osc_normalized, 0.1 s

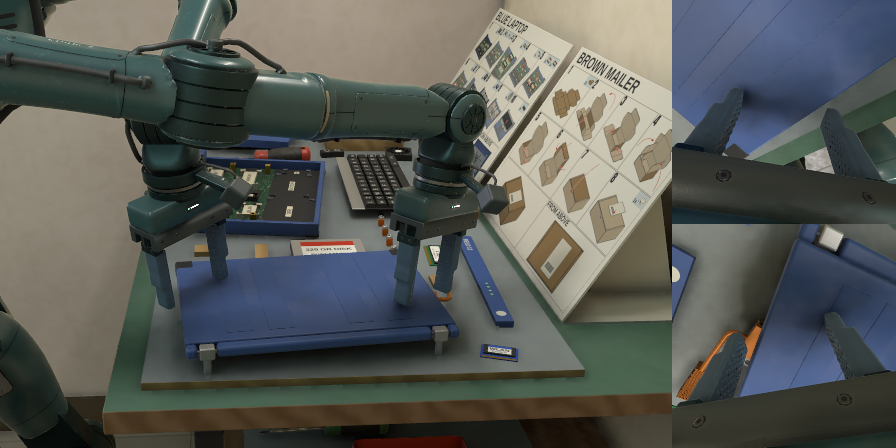R 602 -126 55, -10 -9 -99, -74 -66 14, 70. L 330 -102 55, 11 9 -99, -74 -65 -15, 70. Base. Camera 387 -1041 506, 11 92 -37, 99 -10 3

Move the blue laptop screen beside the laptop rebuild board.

[-0.015, 0.000, -0.003, 0.000, 0.000, 0.000, -0.27, 0.017, 0.003, -0.003, 0.000, 0.000, 0.000, -0.27, 0.000, 0.000, 0.000]
